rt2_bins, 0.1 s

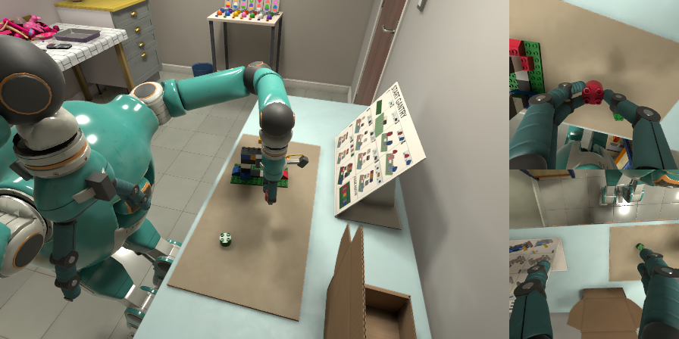R 311 -231 1117, 0 0 -100, 0 100 0, 126, tips 0 -75 146, 12 74 147, -12 74 147. L 489 96 920, -1 3 -100, 24 -97 -3, 23, tips 0 20 145, 12 -20 147, -12 -19 146. Base. Camera 562 -395 1454, -17 72 -67, 97 25 2

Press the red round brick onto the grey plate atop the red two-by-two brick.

0 128 128 128 128 128 128 0 128 128 128 128 128 128 128 128 128 124 146 132 128 128 126 240 128 128 128 128 127 128 128 128 128 128 128 128
